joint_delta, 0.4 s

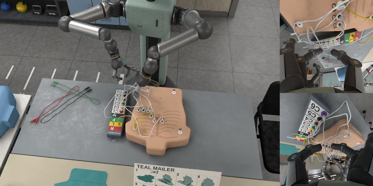R joints 93 49 -85 133 -67 -12 33, 474 -75 182, 34 40 -85, -76 65 0, 22, tips 0 -20 129, 23 103 129, 0 19 130, -23 99 132. L joints 122 24 -120 98 -51 30 -22, 561 43 216, 2 -31 -95, 98 -19 9, 21, tips 0 21 138, 23 -86 141, 0 -17 142, -23 -88 140. Torso joints 679. Base. Camera 1546 330 1571, -57 -16 -81, -25 97 -2

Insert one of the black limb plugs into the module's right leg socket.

R501500500500499501501501t500499501i500500500m500501501r500504496 L520503501500493519500581t500540507i500484488m500458504r500485489 B500500500
